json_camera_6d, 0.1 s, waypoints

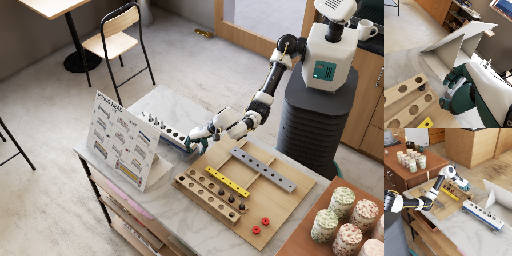R 16 101 1579, -8 79 61, -96 -22 15, 28, tips 15 25 124, 24 67 125, 6 68 125, -10 40 66, -21 39 59. Base. Camera 2160, -6 -69 -73
{"arm": {"position": [0.016, 0.101, 1.579], "rotation": [-0.252, 0.575, -0.778, -0.964, -0.217, 0.152], "gripper": 0.028, "thumb": [0.015, 0.025, 0.124], "index": [0.024, 0.067, 0.125], "middle": [0.006, 0.068, 0.125], "ring": [-0.010, 0.040, 0.066], "little": [-0.021, 0.039, 0.059]}, "base": [0.000, 0.000, 0.000]}

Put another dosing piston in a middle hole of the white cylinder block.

{"arm": {"position": [0.067, 0.152, 1.542], "rotation": [-0.132, 0.663, -0.737, -0.991, -0.096, 0.092], "gripper": 0.029, "thumb": [0.015, 0.024, 0.124], "index": [0.024, 0.069, 0.125], "middle": [0.007, 0.068, 0.125], "ring": [-0.010, 0.040, 0.067], "little": [-0.021, 0.040, 0.059]}, "base": [0.001, 0.000, -0.001]}
